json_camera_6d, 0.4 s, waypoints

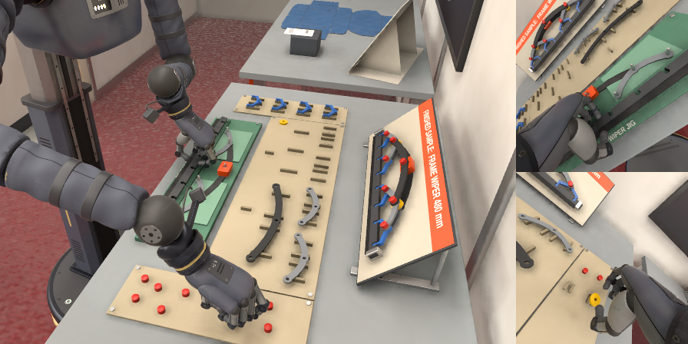R -42 238 748, -2 82 58, 96 17 -20, 19, tips 17 23 107, 17 70 108, 6 44 74, -10 40 66, -22 39 59. L -162 -21 1132, -21 73 65, -94 -34 8, 14, tips 17 -27 107, 17 -66 108, 7 -45 63, -10 -43 56, -22 -42 51. Camera 658, 2 -81 -58
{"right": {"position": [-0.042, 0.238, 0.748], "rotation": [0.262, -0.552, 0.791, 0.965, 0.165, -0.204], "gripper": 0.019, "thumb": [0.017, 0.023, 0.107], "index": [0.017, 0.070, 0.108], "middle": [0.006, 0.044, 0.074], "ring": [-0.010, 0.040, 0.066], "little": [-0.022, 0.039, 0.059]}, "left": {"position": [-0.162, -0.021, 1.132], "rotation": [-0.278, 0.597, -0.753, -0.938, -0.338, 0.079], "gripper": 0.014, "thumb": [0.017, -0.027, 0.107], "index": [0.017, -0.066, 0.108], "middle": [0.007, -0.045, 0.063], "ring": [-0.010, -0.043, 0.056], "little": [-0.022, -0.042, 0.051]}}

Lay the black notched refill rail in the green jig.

{"right": {"position": [-0.041, 0.239, 0.748], "rotation": [0.271, -0.549, 0.791, 0.963, 0.163, -0.217], "gripper": 0.019, "thumb": [0.017, 0.023, 0.106], "index": [0.017, 0.070, 0.108], "middle": [0.006, 0.043, 0.073], "ring": [-0.010, 0.040, 0.066], "little": [-0.022, 0.040, 0.059]}, "left": {"position": [-0.160, -0.018, 1.134], "rotation": [-0.272, 0.600, -0.752, -0.958, -0.240, 0.156], "gripper": 0.000, "thumb": [0.018, -0.031, 0.105], "index": [0.019, -0.059, 0.105], "middle": [0.007, -0.045, 0.063], "ring": [-0.010, -0.043, 0.056], "little": [-0.022, -0.042, 0.050]}}
